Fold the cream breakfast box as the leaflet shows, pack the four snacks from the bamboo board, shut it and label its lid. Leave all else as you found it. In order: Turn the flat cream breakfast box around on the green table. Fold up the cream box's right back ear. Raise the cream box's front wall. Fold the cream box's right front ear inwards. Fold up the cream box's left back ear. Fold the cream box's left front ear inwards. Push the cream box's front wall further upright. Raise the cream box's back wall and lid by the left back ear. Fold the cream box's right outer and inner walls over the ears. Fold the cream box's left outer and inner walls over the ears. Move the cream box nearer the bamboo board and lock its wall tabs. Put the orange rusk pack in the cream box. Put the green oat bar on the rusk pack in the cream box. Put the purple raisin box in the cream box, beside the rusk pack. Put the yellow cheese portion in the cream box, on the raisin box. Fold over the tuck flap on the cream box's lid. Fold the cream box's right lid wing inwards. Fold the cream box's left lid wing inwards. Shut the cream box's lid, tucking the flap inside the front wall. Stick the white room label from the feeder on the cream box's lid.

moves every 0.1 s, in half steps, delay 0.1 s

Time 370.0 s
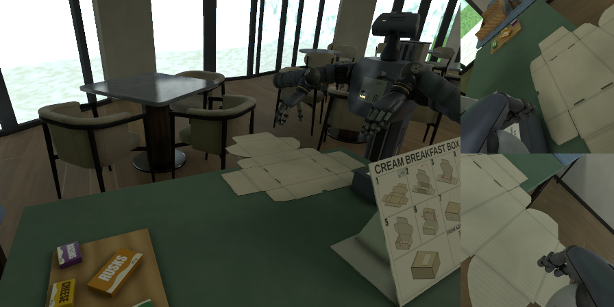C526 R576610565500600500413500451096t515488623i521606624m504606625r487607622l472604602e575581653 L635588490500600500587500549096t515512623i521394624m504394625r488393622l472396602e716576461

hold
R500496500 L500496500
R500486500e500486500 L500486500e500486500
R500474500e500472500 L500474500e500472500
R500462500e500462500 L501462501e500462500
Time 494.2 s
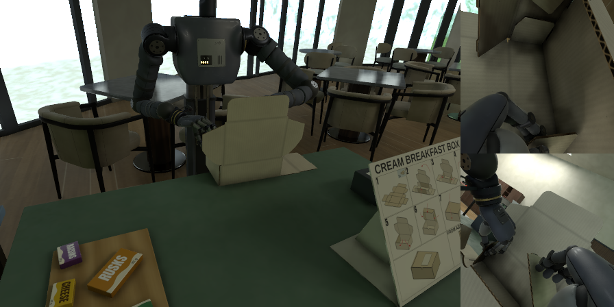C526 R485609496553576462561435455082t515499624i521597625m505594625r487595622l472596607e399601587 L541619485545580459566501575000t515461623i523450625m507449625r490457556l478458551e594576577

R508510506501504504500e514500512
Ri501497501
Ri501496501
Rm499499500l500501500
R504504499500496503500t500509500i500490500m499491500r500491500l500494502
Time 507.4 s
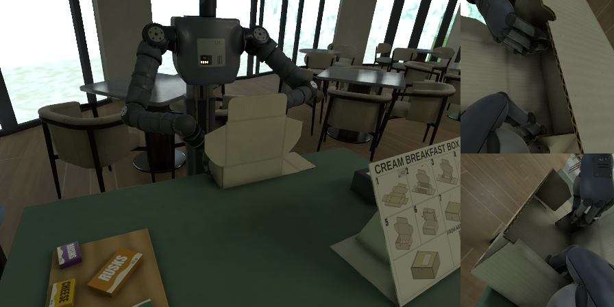C526 R493629470508599487592498538035t515521624i521570624m504572625r487572622l472575609e409592514 L542620485545579458566502575000t516461624i524450625m507449625r490457556l478458551e593577578

Ri501508503
Lt504479492i495514494m498508496
Ri500508503 Lt501496499i499502499m500501499
Ri500509502 Lt500501500i501499500m500499500
Lt502502500i503497500m501498500
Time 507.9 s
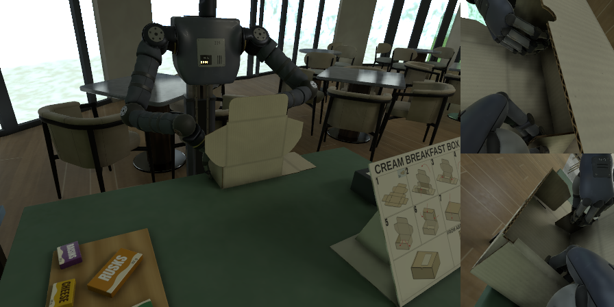C526 R492629470508599487592498538035t515521624i521570626m504572625r487572622l472575609e409591514 L542620485545579458566502575000t514462624i522449626m506448626r490457556l478458551e593577578

Ri500510501 Lt501503500i501496500m500497500
Lt501506500i501492500m500492500r500501501l500501501
Ri500511501 Lt500514500i500484500m500484499r500500503
Lt500515500i500484500m500483500r500501505l501502505
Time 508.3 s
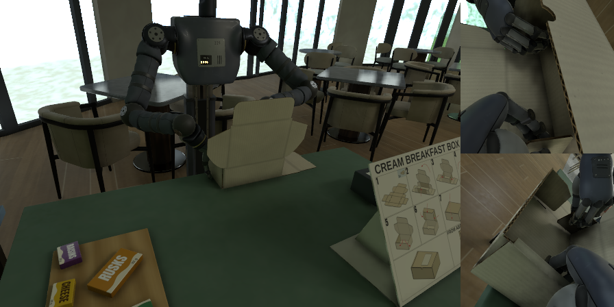C526 R492629470508599487592498538035t515521624i521571625m504572625r487572622l472575609e409591514 L542620485545579459566502575010t515468624i524443626m507442625r490457556l478459551e593577578

Li499488500r500503505l501501504
Lt500503500r500502506
Ri500511501 Lr500500503l501501503
Ri500511501 Lr500500503
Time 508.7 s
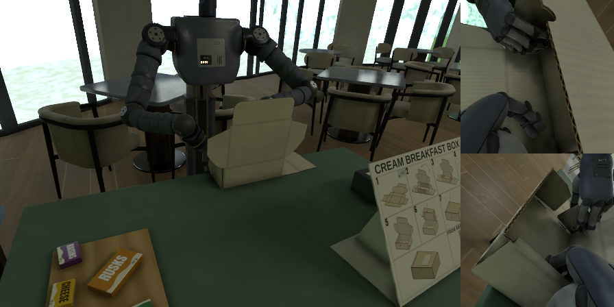C526 R492629470508599487592498538035t515521624i521571625m504572625r487572622l472575609e409591514 L542620485545579459566502575037t515480624i524428626m507428625r490460563l478460555e593577578

Ri501512502 Ll501501503
Ll500500502
Lr500500501
hold
Ri500512502 L499502499
L494498503503500500500
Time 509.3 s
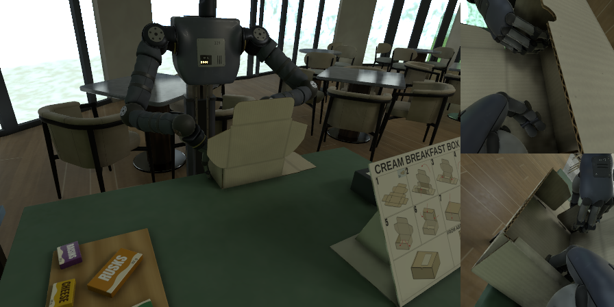C526 R492629470508599487592498538036t515521624i521571625m504572625r487572622l472575609e409591514 L541620485545579459566502575036t515479624i524428626m507428626r490459566l479461559e593577578

L490492507
R499528499 L485478511501500501500
Ri500513501 L484468518501500504500
L488462522501502507500
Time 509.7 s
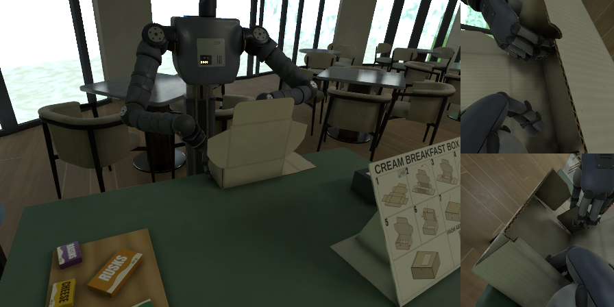C526 R492629470508599487592498538036t515521624i521572625m504572625r487572622l472575609e409591514 L538615488544580459566502575036t515479624i524428626m507428626r490459566l479461559e594576578

L497464527501504513500
Ri500513502 L511468530499504520500
L523476534499506528500
L532482535498508534500
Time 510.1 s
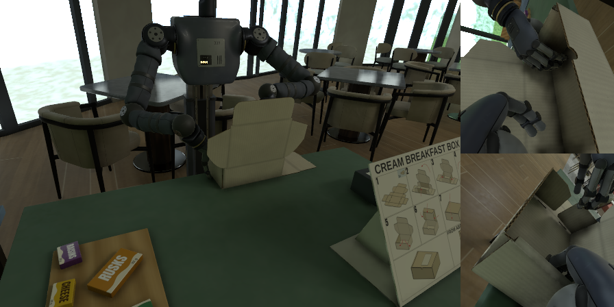C526 R492629470508599487592498538036t515521624i521572625m504572625r487572622l472575609e409591514 L539608495531585457568512573036t515479624i524428626m507428626r490459566l479461559e600570586

L541486536500508538500
L541486536500508538500
L541486536498508540500
L538488536498510540500
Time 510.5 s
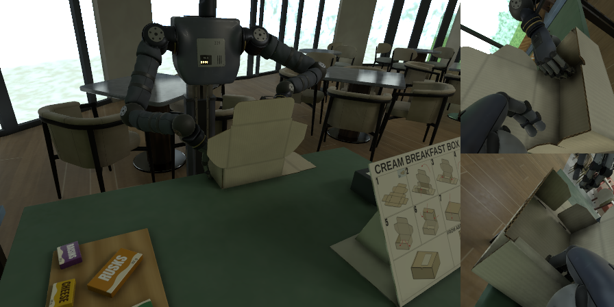C526 R492629470508599487592498538036t515521624i521572625m504572625r487572622l472575609e409591514 L546604504504589455566532568036t515479624i524428626m507428626r490459566l479461559e609555603

L534490531498508534500
L523492517499504523500
Ri500514501 L511498506501502513500
L508500500501502507500
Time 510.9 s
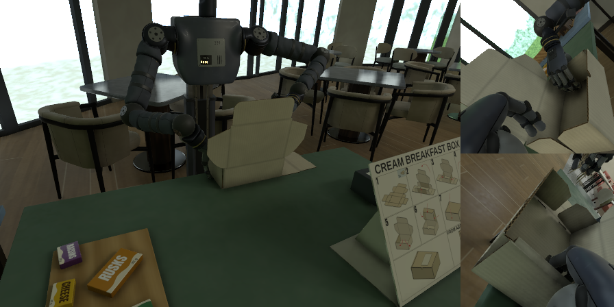C526 R492629470508599487592498538036t515521624i521572625m504572625r487572622l472575609e409591514 L550602509486588454562544565036t515479624i524428626m507428626r490459566l479461559e612542609

L507500499501502507500e509468489
Re504504504 L507500499500500508500e508462485
L511500503500502508500
L514500506501502507500
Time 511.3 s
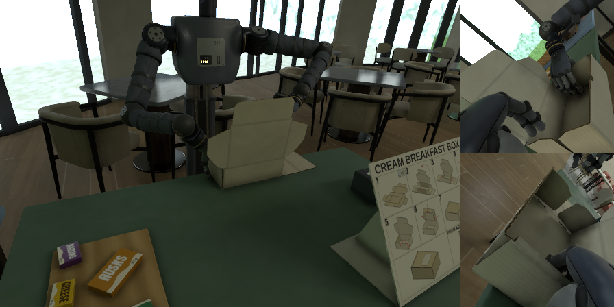C526 R492629470508599487592498538036t515521624i521572625m504572625r487572622l472575609e409591514 L551602510481586453560548565036t515479624i524428626m507428626r490459566l479461559e613534606

Ri500514502 L512500508501502507500
L511502506501502507500
L512500508501502510500
L523494517500504521500e499488520
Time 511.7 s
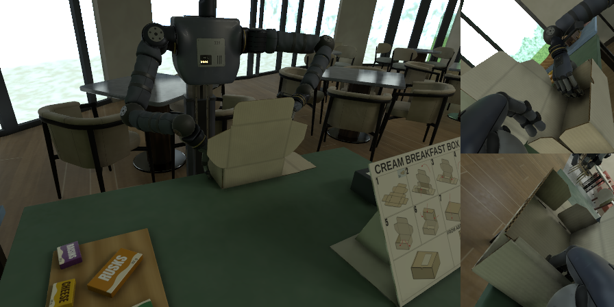C526 R492629470508599487592498538036t515521624i521572626m504572625r487572622l472575609e409591514 L553601513475585454558551564036t515479624i524428626m507428626r490459566l479461559e613529606

L530494527500506530500e496496531
L520498519500506521500
hold
hold
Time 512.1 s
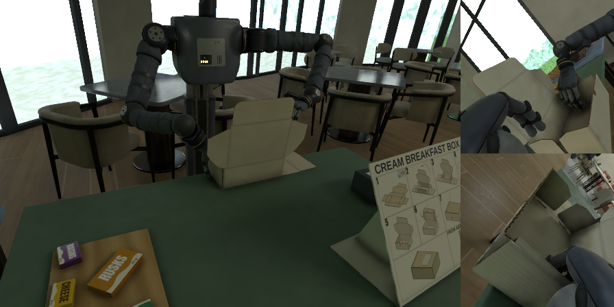C526 R492629470508599487592498538036t515521624i521572626m504572625r487572622l472575609e409591514 L557599517462580454552560561036t515479624i524428626m507428626r490459566l479461559e613528610

hold
hold
hold
Lt500501501i500497501
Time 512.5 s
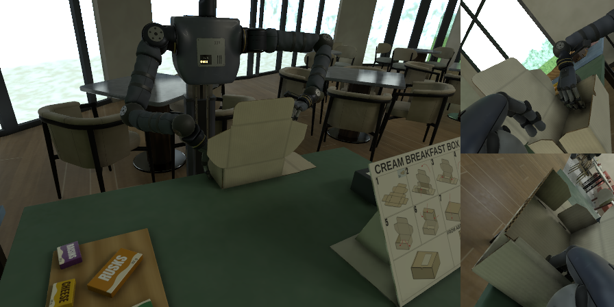C526 R492629470508599487592498538036t515521624i521572626m504572625r487572622l472575609e409591514 L557599517462580454552559562036t515479624i524428626m507428626r490459566l479461559e613528610

Lt500509502i500489502m499494501r500502505l500500502
Lt500521501i499479501m499482501r499498528l501503515
Lt500528499i498472498m498477502r496471552l498487541
Ri501515500 Lt500525497i497480497m498474499r495438549l494454546
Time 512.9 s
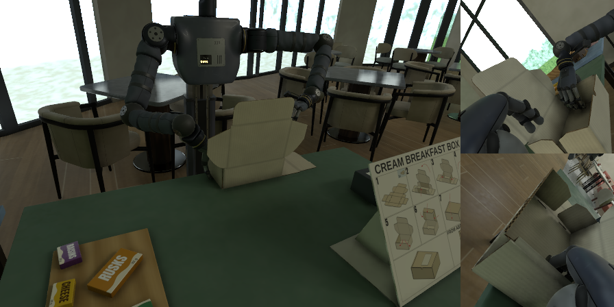C526 R492629470508599487592498538036t515521624i521572626m504572625r487572622l472575609e409591514 L556599517462581454552559561073t515498626i523407627m506412627r489458595l480464578e613528610

Li498487497m498482498r497437526l490435526
Lr501466505l493448503
L503502497r502485498l499475494
Ri500514502 Lt500499500i500501501m500501500r501496499l502498499
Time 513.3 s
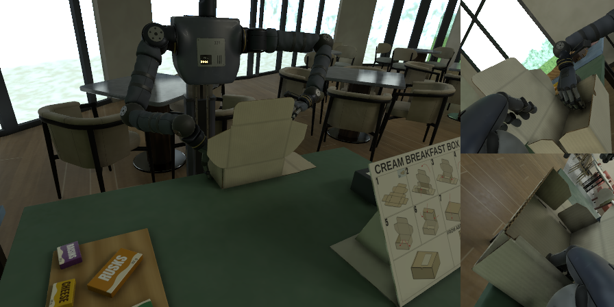C526 R492629470508599487592498538037t515521624i521573624m504572625r487572622l472575609e409591514 L557599517462581454552559562096t515512623i521394624m504394625r487398623l470399604e613528610

L504518513496494504500t500491501i500513501m500510500r500507499l502510504
L505540538488482508500t500485501i500515501m500512500l501506503
Ri500513502 L510554556483472511500t500485501i500512500m500512500r500511500l500506503
L513556559480470510500t500487500i500510500m500512500r500511500l500511502e494526517
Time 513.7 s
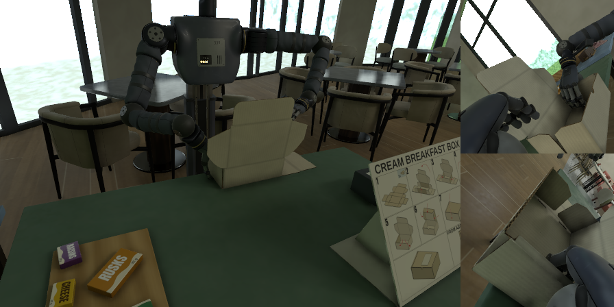C526 R492629470508599487592498538036t515521624i521573625m504572625r487572622l472575609e409591514 L557605524464575444542566562076t515499624i521409625m504406625r487405622l472405607e612531614

Ri500513502 L513558556480470510500t500487500i500512500m500512500r500512500l500509502e496534501
L509560554481470509500t500487500i500512500m500512500r500511500l500511501e496546487
L506562551481470509500t500488500i500511500m500512500r500512500l500505500e496558474
Ri500514502 L503564548481470509500t500497500i500502500m500501500r500507500l500505500
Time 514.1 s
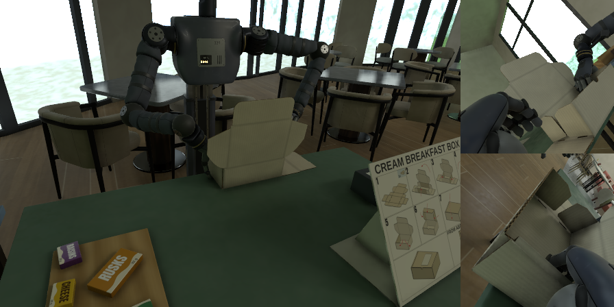C526 R492629470508599487592498538036t515521624i521573625m504572625r487572622l472575609e409591514 L560617536474563426523578558047t515484624i521422626m504421625r487420622l472419610e611541612

L501566540483470508500t501484497i500508499m500504499r500506500l500505500
Ri500513502 L497568530483468505500t500501500i500501500m500501500
Ri500513502 L496572517483470505500t501488498i500509499m500506499
L497576506481474503500t499505501i500499500m500503500
